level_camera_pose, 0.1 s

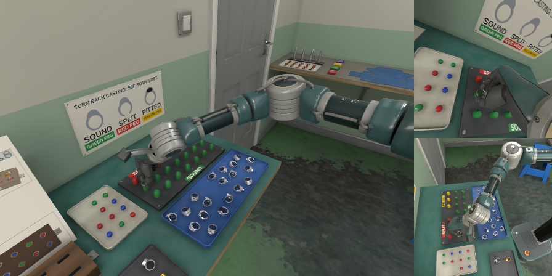R -188 503 521, -11 99 -9, -60 1 80, 11, tips 15 27 124, 15 62 125, 6 44 72, -10 40 64, -21 39 57. Base. Camera 550, 1 55 84, 100 -1 0
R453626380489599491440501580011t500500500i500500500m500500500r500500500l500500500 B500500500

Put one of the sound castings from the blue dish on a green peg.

R453628380489599491440500580000t500504499i500497499m500500501
